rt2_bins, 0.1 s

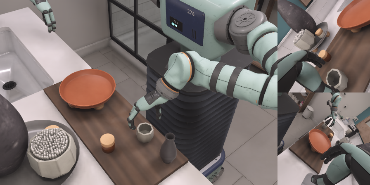R 481 -298 197, 0 0 -100, 7 100 0, 40, tips 13 13 104, 18 66 105, 3 66 105. L 429 194 96, 0 0 -100, -96 29 0, 66, tips 13 0 105, 17 -78 106, 3 -79 105. Base. Camera 771 604 696, -45 -58 -68, -79 61 0

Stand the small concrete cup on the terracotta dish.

0 128 128 128 128 128 128 127 128 128 128 128 128 128 128 128 128 128 128 125 128 128 128 48 128 128 128 128 128 128 128 128 128 128 128 128
